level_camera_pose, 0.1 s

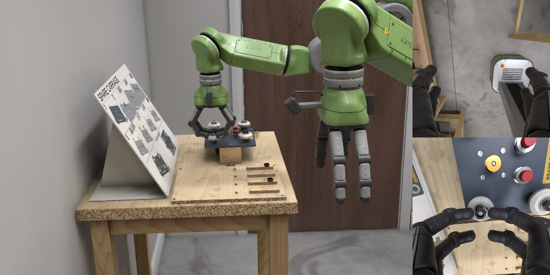R -3 435 1395, 0 100 0, 99 0 -11, 17, tips 19 -17 130, 18 17 130, -18 17 130, -18 -17 130. L 203 327 800, 0 100 0, 1 0 100, 126, tips 18 74 147, 18 -74 147, -18 -74 147, -18 74 147. Base. Camera 1336, -1 30 95, 100 5 0
R499609599500600500599500489017t500500500i500500500m500500500r500500500 L551582450500600500501500600126t500500500i500500500m500500500r500500500 B500500500

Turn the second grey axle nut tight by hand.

R502609599500600500592500540017r500501500
